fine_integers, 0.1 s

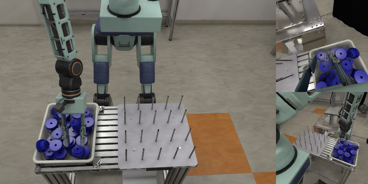R 545 -191 105, 49 -2 -87, -3 -100 0, 43. Base. Camera 958 -6 871, -64 6 -76, 5 100 4
54490,-19064,10469,30270,-511,7905,4347,0,0,0

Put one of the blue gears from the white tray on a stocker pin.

54687,-18935,10383,30249,-523,7948,4347,0,-23,-1
